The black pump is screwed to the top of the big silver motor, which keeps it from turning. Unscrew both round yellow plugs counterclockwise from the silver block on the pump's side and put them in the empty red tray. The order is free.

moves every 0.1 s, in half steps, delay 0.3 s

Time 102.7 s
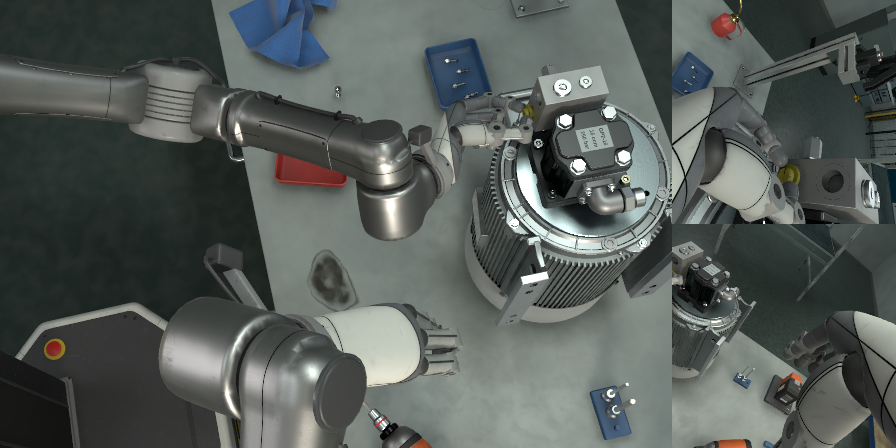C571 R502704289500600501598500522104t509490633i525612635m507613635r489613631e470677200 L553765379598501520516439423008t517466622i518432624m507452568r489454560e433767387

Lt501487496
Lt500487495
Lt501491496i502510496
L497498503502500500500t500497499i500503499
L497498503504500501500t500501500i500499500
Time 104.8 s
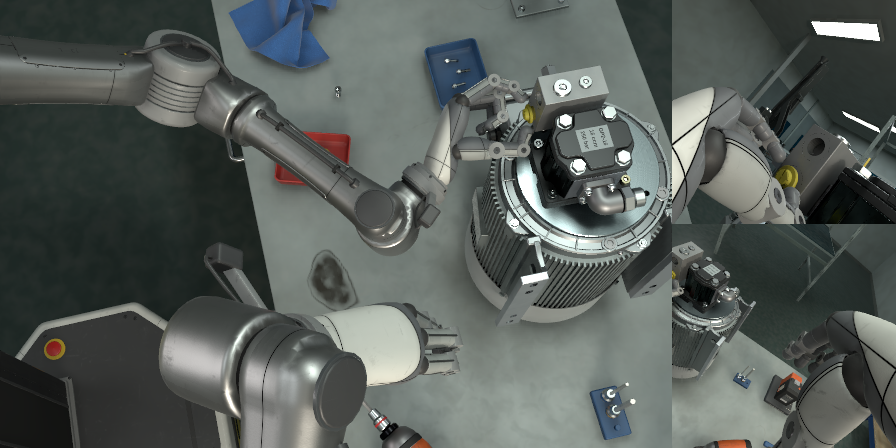C571 R502704289500600500598500522104t509490633i525612635m507613635r489613631e470677200 L553764379598500519517545413015t516472623i518427624m507453580r489456571e436760393

L498500502598502520500e499458557
L498500502596502520500
L498498502598502520500
L498498502598502522500e498430561
L498498502598502522500
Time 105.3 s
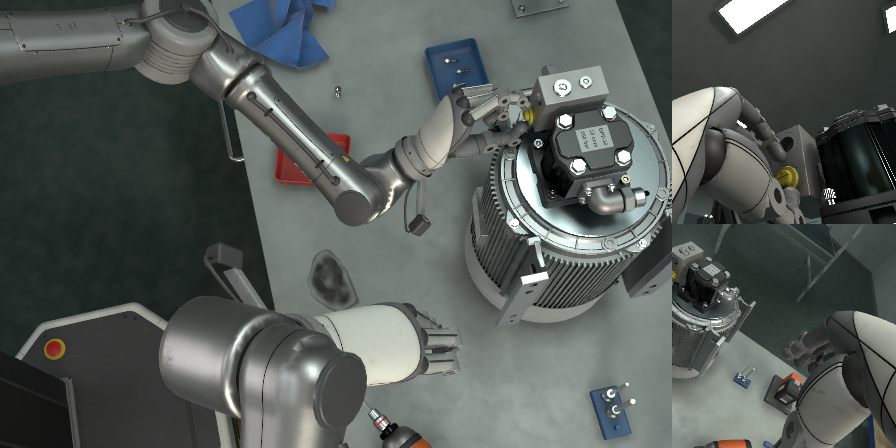C571 R502704289500600500598500522104t509490633i525612635m507613635r489613631e470678200 L553764379598500520503599484015t516472623i518427624m507453580r489456571e436753407

L498498502598502522500e503410552
L496500501598502522500
L498496500598502522500e509394533
L498496500597502524500
L498496498597502524500e528374496
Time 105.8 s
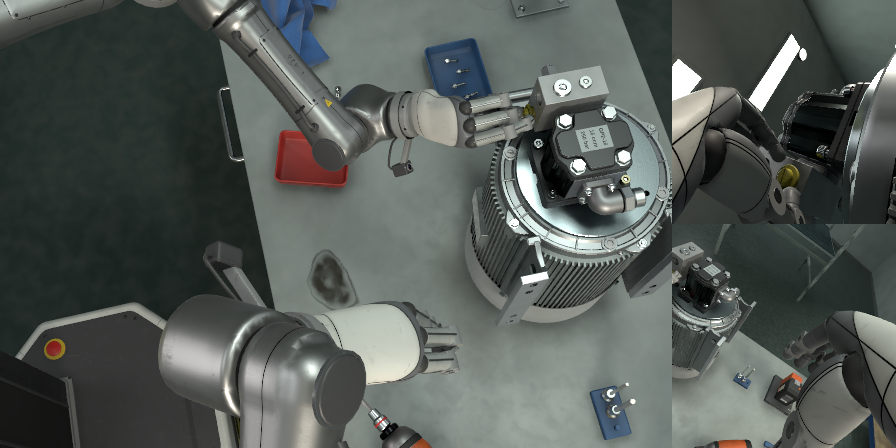C571 R502704289500600500598500522104t509490633i525612635m507613635r489613631e470677200 L553765379598499520487572568015t516472623i518427624m507453580r489456571e435734423

L497496497597502524500
L497496495593502523500
L497496497576500519500
L498494498554498514500
L498496498528498511500
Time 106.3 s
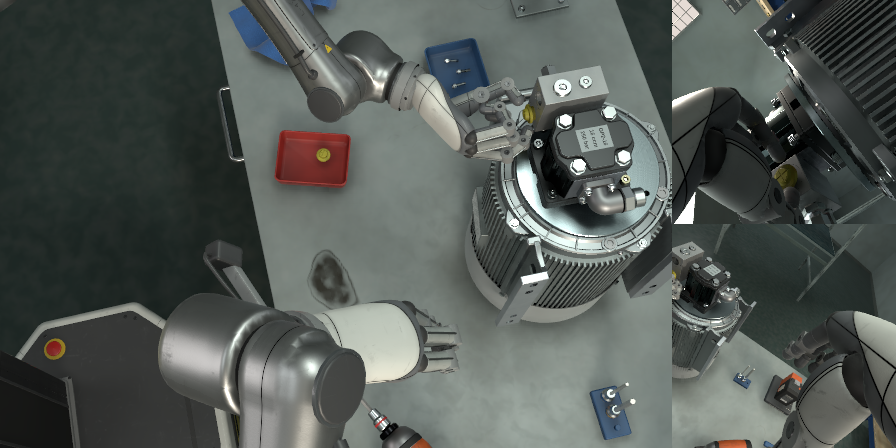C571 R502704290500600500598500522104t509490633i525612635m507613635r489613631e470677200 L553765380598498519481488597015t516472623i518427624m507453580r489456571e439702426

hold
L498498502500498502500
L498498502
Lt501497500i500502500
L497498497498500500500t501494500i500506500
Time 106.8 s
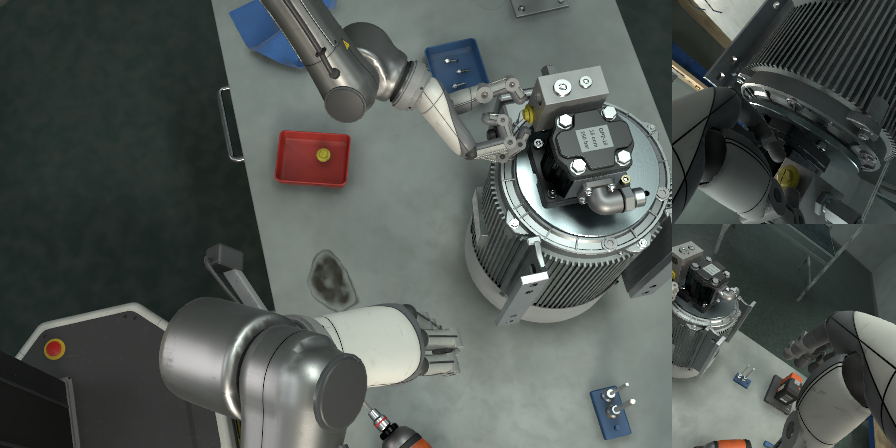C571 R502704289500600500598500522104t509490633i525612635m507613635r489613631e470677200 L553765379598500518484447583015t516472623i518427624m507453580r489456571e446683413

L497498497496500499500
L496498499492500498500t501494500i501506500
L498498502490500498500t500499499i501506499
L498498500486500497500t500498499i500501499
L498498500482500496500t501493498i501505498m500500499r500500499
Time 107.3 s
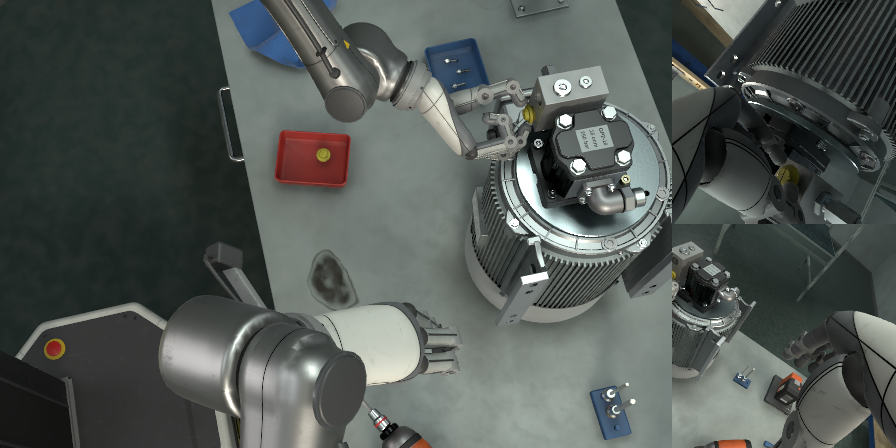C571 R502704289500600500598500522104t509490633i525612635m507613635r489613631e470677200 L553765379598500519484448584009t517467623i518431624m507453580r489456571e446683414

L498498500471500493500t501492498i501505498m500500497r500500498
L498500500455500490500t501491498i501506498r500500497
L498500500431500487500t501490497i500507497m500500496r500500497
L498498502412500482500t501489497r500500497e459642544
L498498502404502478500t501488496i501508497m500500497r500500497
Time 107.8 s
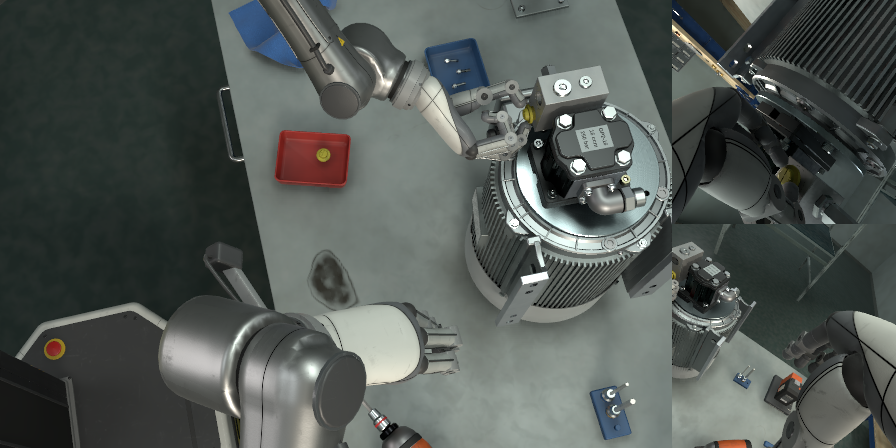C571 R502704289500600500598500522104t509490633i525612635m507613635r489613631e470677200 L553765379598500519482463591008t517467623i519433624m507453579r489456570e443690420

L498498500401502476500t502488496i502509496m500500497r500500497e479636491
L498498498401500476500
L498498498401500478500t502487495i502511495m500500497r500499498
L498498498401500478500t502486495m500499497r500499498e505604440
L498498498401500478500
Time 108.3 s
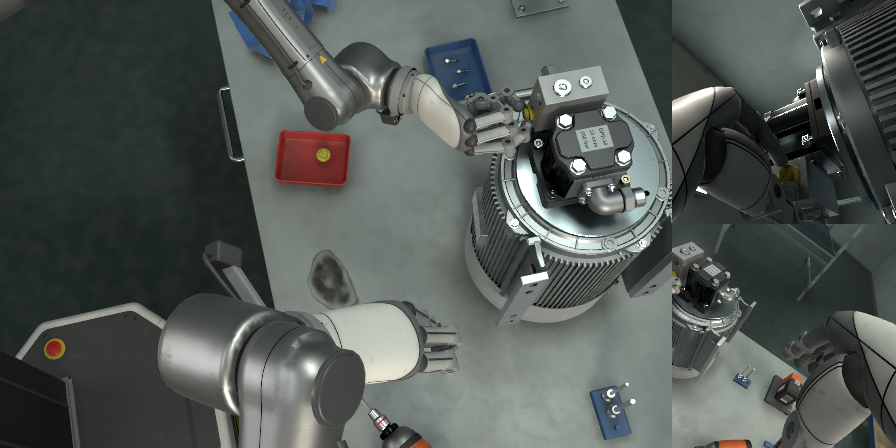C571 R502704290500600500598500522104t509490633i525612635m507613635r489613631e470678200 L553765379598501519482539590007t517467623i518433624m507453573r489456565e434722429

L499498496401498478500t502486495i502512495m500499498r500499498e511582423
L498496498401498478500
L498496498401498478500e512560419
L498496498400498479500
L498496498400498479500t502485495m500499499r500499499e513538425
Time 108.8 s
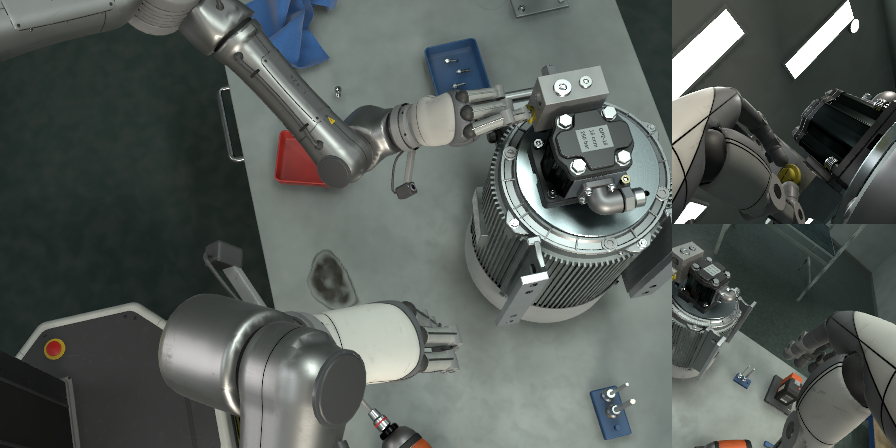C571 R502704290500600500598500522104t509490633i525612635m507613635r489613631e470678200 L553765379598501519495597523008t517467623i519433624m507452569r489455562e434747416

L498496498400500479500
L498494498400500479500e514522440
L498494498398498479500
L498494498398498479500
L498494500400498479500e504512462
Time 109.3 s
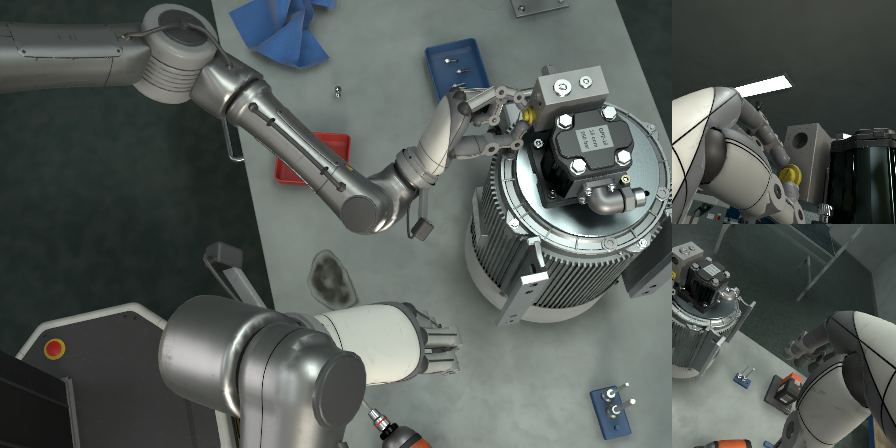C571 R502704289500600500598500522104t509490633i525612635m507613635r489613631e470677200 L553765380598500519511577437009t517467623i519433624m507451568r489453560e435759399

L498494500400500479500
L498494500400500479500e499512477
L498494502400500479500
L498494502406500479500
L498494502424500483500e495510487
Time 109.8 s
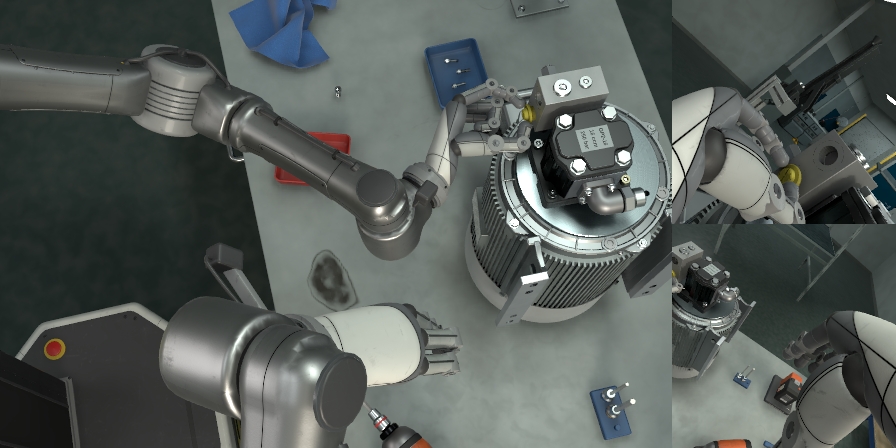C571 R502704289500600500598500522104t509490633i525612635m507613635r489613631e470677200 L553765379598501519519494402008t517467623i519433624m507451568r489453560e434765389

L498494502445500488500
L499496504471500493500
L499496504
hold
hold
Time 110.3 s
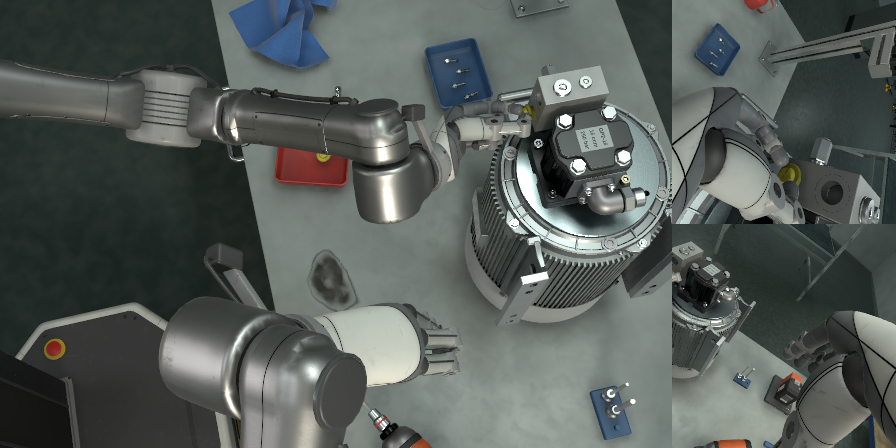C571 R502704289500600500598500522104t509490633i525612635m507613635r489613631e470677200 L553765379598500519513426434008t517466623i519432624m507451568r489453560e432769385

L497498503500500500500
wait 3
L496498501500500500500
hold
L497498503
hold
Lt503487495
L497496503502500500500t501494498i500506498
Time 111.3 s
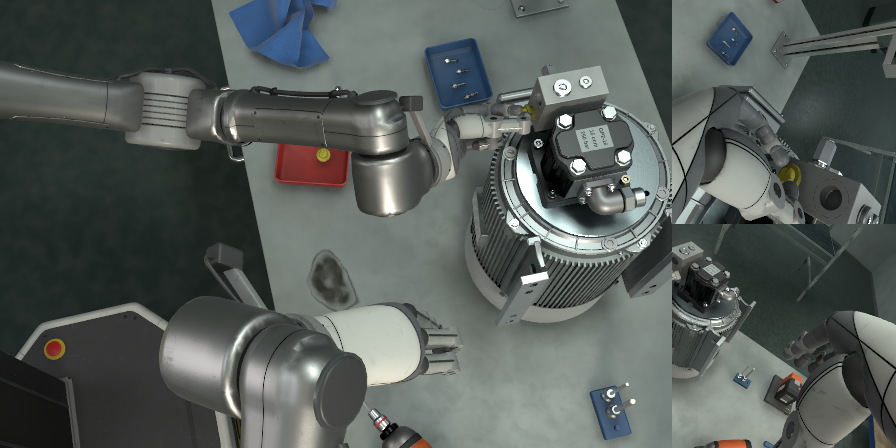C571 R502704289500600500598500522104t509490633i525612635m507613635r489613631e470677200 L553765379598500520513422438008t517466623i519433624m507451568r489453560e431769385

L497496503506502501500t500501500i500500501
L497496503508502502500i500499500
L497496503510500500500t500501500
L498498502514500501500t500501500i500498500
L498498500518500504500t499503500i499496500m500501505r500502504
L498498500529500507500t499506499i499494499m500502508r500501506
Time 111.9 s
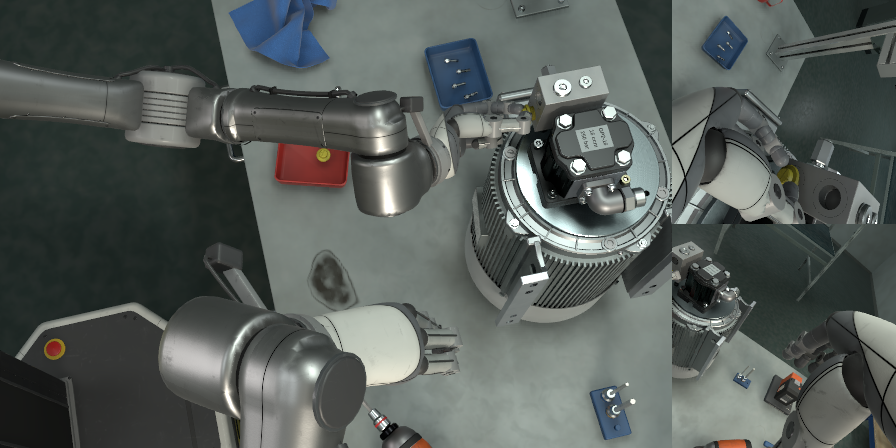C571 R502704289500600500598500522104t509490633i525612635m507613635r489613631e470677200 L553764380598500519513425435009t517467623i519432625m507451568r489453560e431769385

L498498500545500508500t499507499i499494499m500502508r500501506
L498498502565500513500t499504499m500500506r500501506e514480511
L498496502582500517500i499499500m500500504r500502505
L498496502594500519500m500500503
L496498501598500520500e513480517
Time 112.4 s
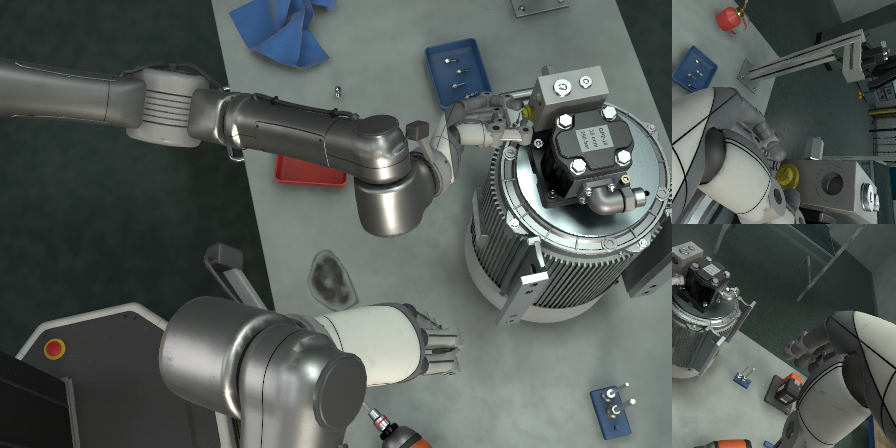C571 R502704289500600500598500522104t509490633i525612635m507613635r489613631e470678200 L553765379598500519516448416018t516473622i518425624m507453576r489455567e432768386

L496498499598500518500
L498498502598500518500e509478525
L498498502598500518500
L497498503598500518500e504476538
L498500502598500520500
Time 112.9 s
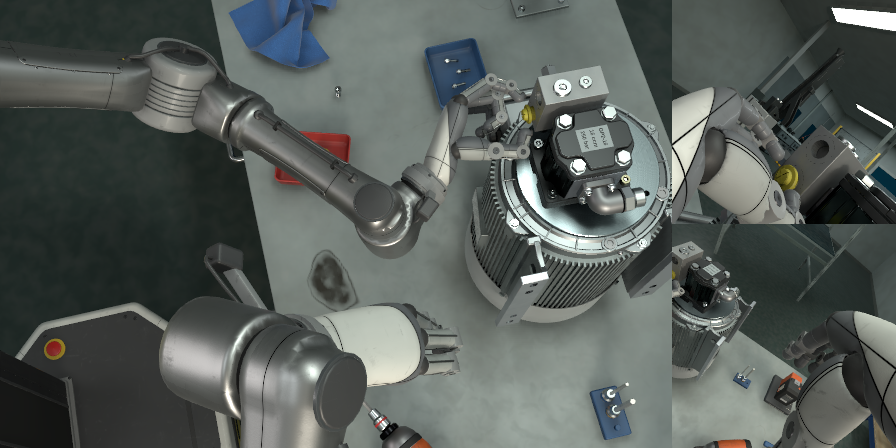C571 R502704289500600500598500522104t509490633i525612635m507613635r489613631e470677200 L553764379598500519518534408019t516474622i517425624m507453580r489457571e435763391

L498498502598502520500e499466551
L496498501598502520500
L495498503598502518500e498450563
L496500501598502520500
L500498502598502520500
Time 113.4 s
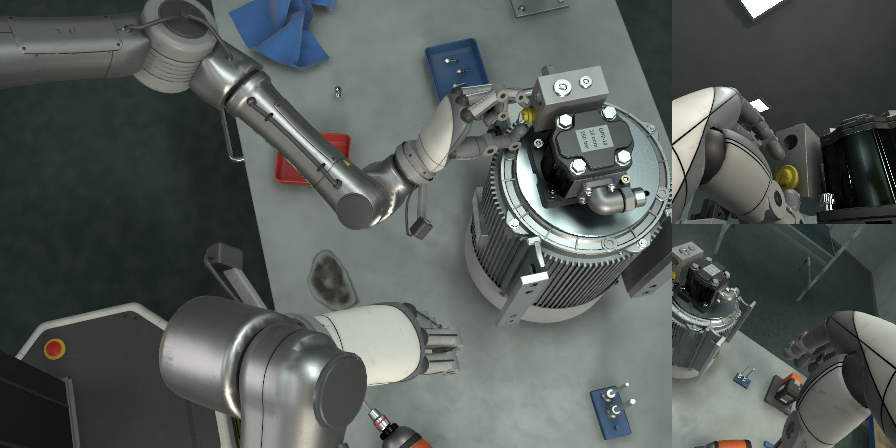C571 R502704289500600500598500522104t509490633i525612635m507613635r489613631e470677200 L553764379598500520505596473019t516474622i517425624m507453580r489457571e435756403

L498496502584502519500e498434553
L496498501562502514500
L498496500537504508500
L504496499515504505500
L506496499
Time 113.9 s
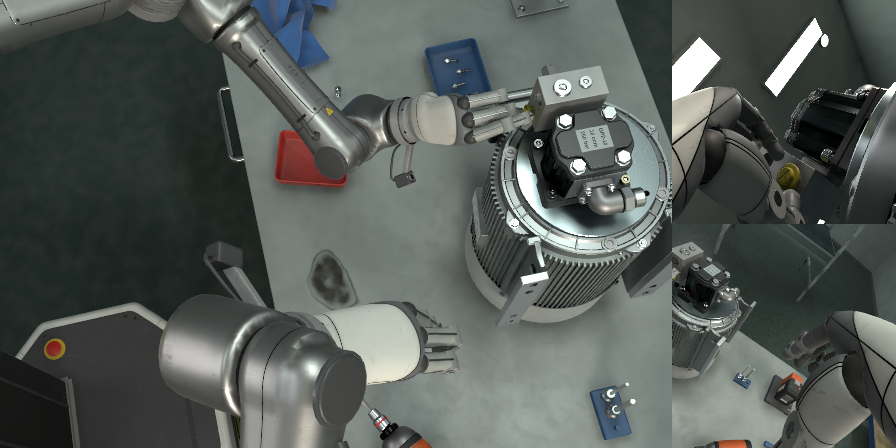C571 R502704289500600500598500522104t509490633i525612635m507613635r489613631e470678200 L553764380598499520489584554019t516474622i517425624m507453580r489457571e434741420

L504498501
L500498500
hold
hold
hold
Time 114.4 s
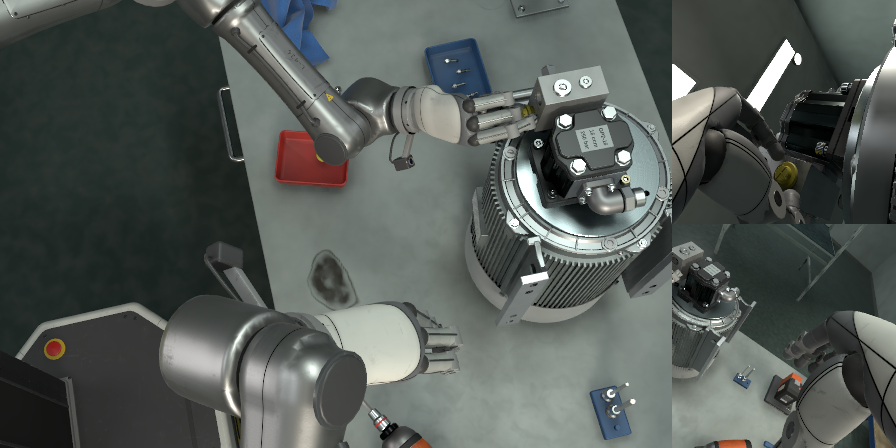C571 R502704289500600500598500522104t509490633i525612635m507613635r489613631e470677200 L554765380598500519488576563019t516474622i517425624m507453580r489457571e434737423

hold
hold
L498498502
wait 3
Lt501497500i501504500
Lt501496500i501505500
Lt501496500i501505500
Lt500496500i500505500
Lt501496500i499500500
Lt500499501
Lt500498500i501504499
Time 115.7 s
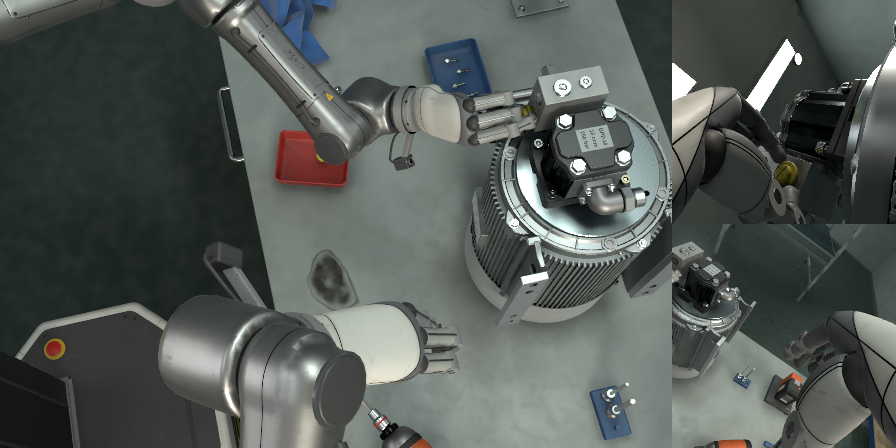C571 R502704289500600500598500522104t509490633i525612635m507613635r489613631e470677200 L554765380598500518488577563013t516470622i518429624m507453580r489457571e434737423

Lt500499499m500500497r500499497
Lt500498499i501505499r500500497
Lt500497499m500500496r500500497
Lm500500497r500499497
hold
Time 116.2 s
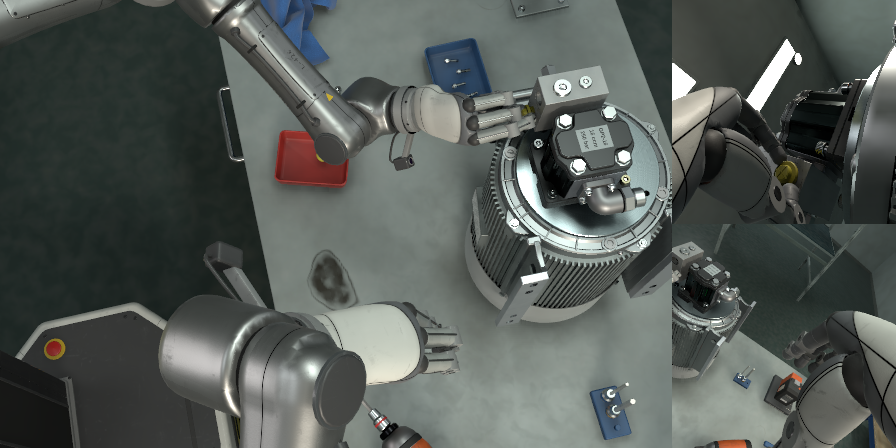C571 R502704289500600500598500522104t509490633i525612635m507613635r489613631e470677200 L554765380598500518488577563011t516469622i518431624m507453579r489456570e434737423

hold
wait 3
L496498499
L494498499
hold
L494496501
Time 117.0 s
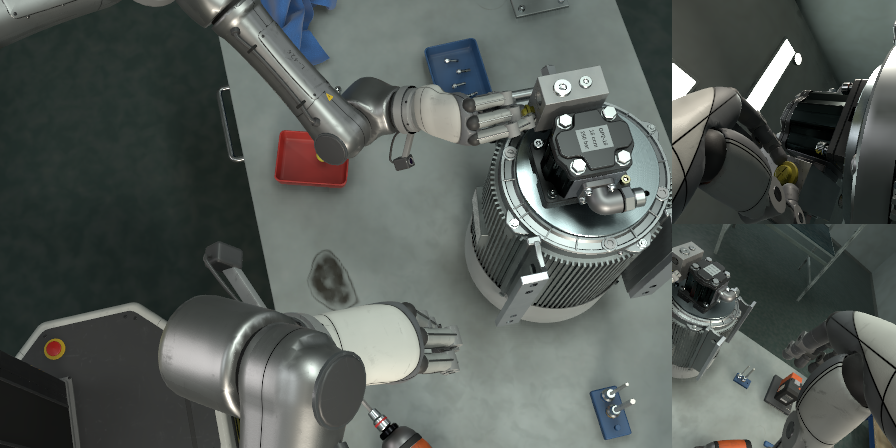C571 R502704289500600500598500522104t509490633i525612635m507613635r489613631e470677200 L554765380598500519488577563010t517469622i518431624m507453574r489455566e434737423

L492496500
L490498498
L490498498
L490498500
L488496499
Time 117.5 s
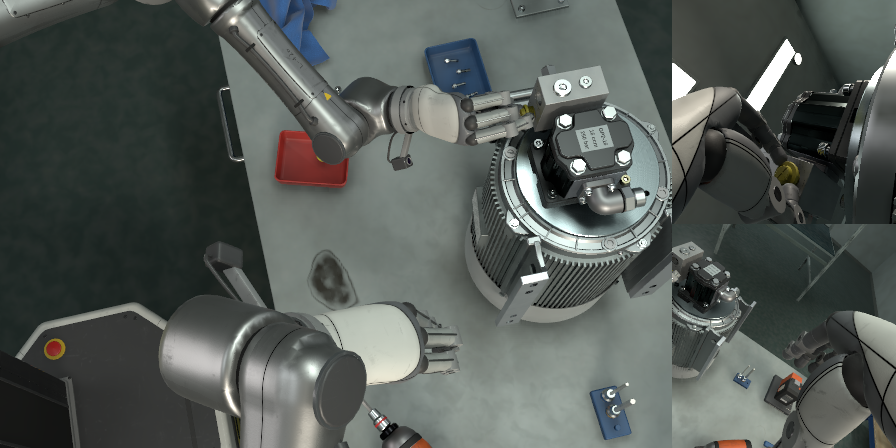C571 R502704289500600500598500522104t509490633i525612635m507613635r489613631e470677200 L553764380598500519488577563010t517469622i518431624m507453574r489455566e433736423

L486496497e502498500
L484498496e502498500
L484498498
L486498499
L490498498
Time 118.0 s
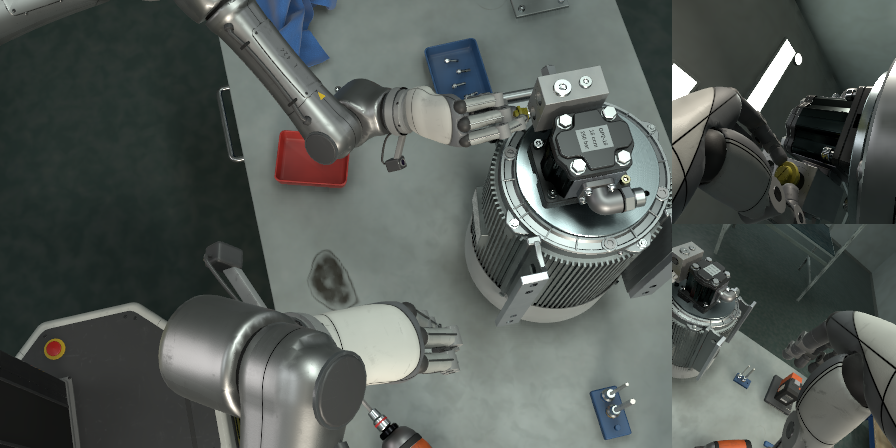C571 R502704289500600500598500522104t509490633i525612635m507613635r489613631e470678200 L551764379598500519488577563010t517469622i518431624m507453574r489455566e432736425

hold
hold
hold
L488498499
L476498497
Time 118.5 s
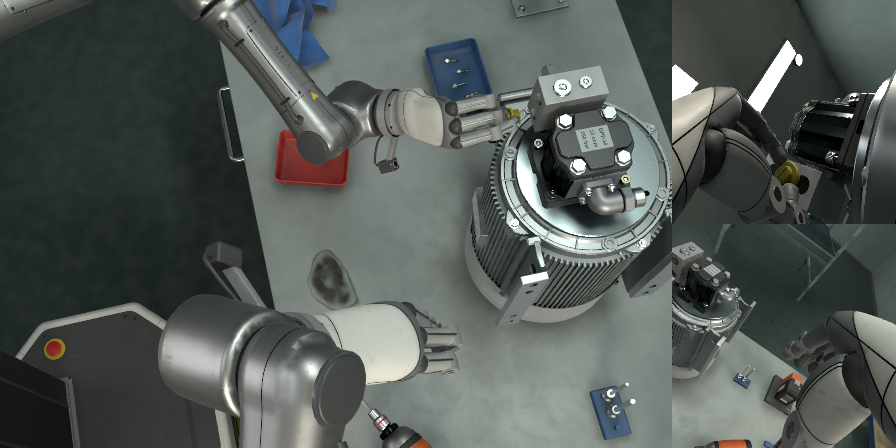C571 R502704289500600500598500522104t509490633i525612635m507613635r489613631e470678200 L549764379598500519488577563010t517469622i518431624m507453574r489455566e431736426

L460500495
L446502496
L431508499502500498500e471500526
L417514504e464500531
L405526511502500500500e453508535
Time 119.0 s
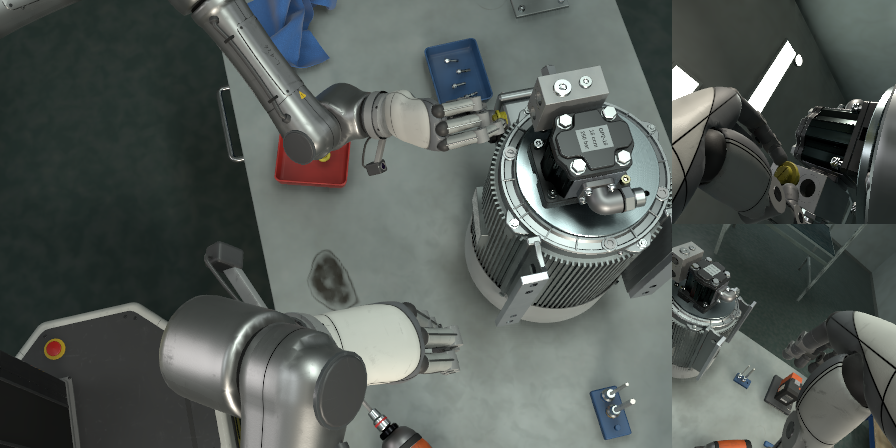C571 R502704289500600500598500522104t509490633i525612635m507613635r489613631e470678200 L543765378598501519488577563010t517469622i518431624m507453574r489455566e429736429

L399536518504500501500e445514535
L400546525504500499500t500496499m500500499e444518530
L406550528504500501500i500504499m500499498r500500499e447518527
L411558531501500513500e448506529
L418560535499500524500r500500499e449486534
